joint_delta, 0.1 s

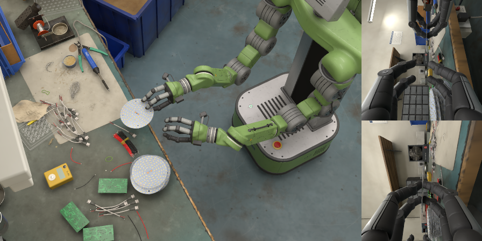R joints -17 15 33 91 143 60 -3, 735 -68 844, 100 2 -1, -1 0 -100, 0, tips 19 -4 146, 18 7 146, -18 6 146, -18 -5 146. L joints 3 -7 91 36 76 -57 -34, 715 67 857, 79 -61 0, 0 0 -100, 25, tips 18 20 147, 18 -20 147, -18 -20 147, -18 20 147. Torso joints 305. Camera 1050 812 2454, -22 -41 -88, -89 47 0

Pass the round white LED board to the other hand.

R503516511477597488443500t500526484i500465476m500462473r500536473 L495517471517490501510499t500500500i500500500m500500500r500500500 T501
